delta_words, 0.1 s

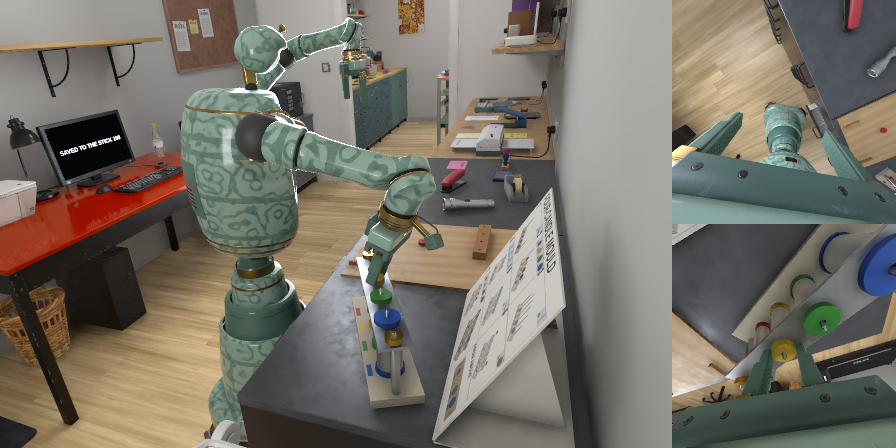R 43 432 773, -30 94 17, -51 -1 -86, 33. L 49 200 1635, 0 100 0, 44 0 -90, 110. Base. Camera 569, -3 38 92, 100 8 0

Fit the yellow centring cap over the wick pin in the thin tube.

R down 4 away 1 close 10 L right 0 B500500500
